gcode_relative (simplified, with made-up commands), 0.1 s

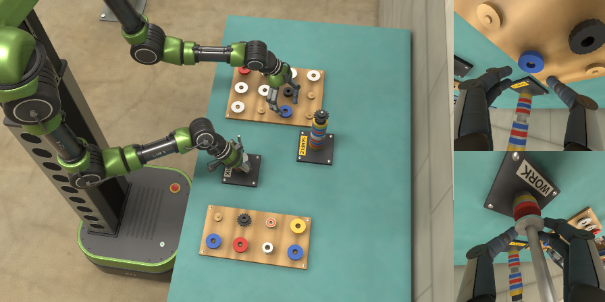R 502 -14 80, 23 43 -87, -70 70 16, 33, tips 0 -26 144, 12 29 147, -12 19 145. L 622 223 55, 27 -41 -87, 70 70 -11, 56, tips 0 37 145, 12 -36 146, -12 -36 147. Base. Camera 672 -815 1604, -13 47 -87, 99 16 -6

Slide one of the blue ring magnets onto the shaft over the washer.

T1 G91 G1 X0.2 Y0.1 Z-4.0 A0.0 B0.0 C0.0 S17.8
T2 G91 G1 X0.0 Y-0.1 Z-8.8 A0.0 B-0.2 C0.0 S55.9
